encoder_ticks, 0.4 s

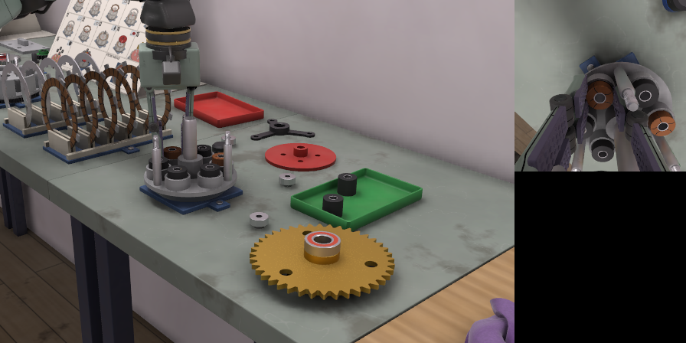R joints -25 103 76 122 71 95 36, 529 -242 65, 0 0 -100, 70 -72 0, 26. Torso joints 581. Base. Camera -193 -908 417, 76 53 -38, 58 -81 1
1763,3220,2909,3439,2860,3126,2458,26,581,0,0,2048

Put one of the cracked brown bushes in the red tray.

1762,3233,2886,3432,2838,3139,2459,15,582,0,0,2048
